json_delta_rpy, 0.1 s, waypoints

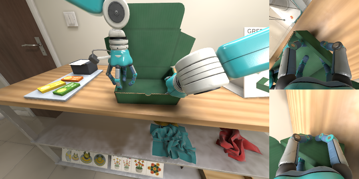R 514 -76 44, 79 -4 -62, -45 65 -61, 19, tips 0 -16 121, 13 0 120, 0 17 121, -18 0 121. L 469 134 73, 1 0 -100, -7 100 0, 49, tips 0 31 123, 32 0 123, 0 -32 123, -32 0 123. Base. Head 12 32. Camera 162 18 240, 83 18 -52, 21 -98 0

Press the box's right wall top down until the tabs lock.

{"right": {"position": {"x": 4.1, "y": -3.5, "z": -16.4}, "rotation": {"roll": -0.7, "pitch": -2.0, "yaw": -0.4}, "grip": 0.14, "thumb": {"thumb_x": 0.0, "thumb_y": -0.2, "thumb_z": -0.8}, "index": {"index_x": -0.6, "index_y": 0.0, "index_z": -0.2}, "middle": {"middle_x": 0.0, "middle_y": -1.3, "middle_z": -0.3}, "ring": {"ring_x": 3.7, "ring_y": 0.0, "ring_z": -1.2}}, "left": {"position": {"x": 0.7, "y": 2.1, "z": -1.8}, "rotation": {"roll": 0.5, "pitch": 0.3, "yaw": -0.8}, "index": {"index_x": 5.0, "index_y": 0.0, "index_z": 0.8}, "middle": {"middle_x": 0.0, "middle_y": 0.8, "middle_z": -1.1}, "ring": {"ring_x": 0.2, "ring_y": 0.0, "ring_z": 0.0}}, "head": {"pan": -0.3, "tilt": 0.1}}
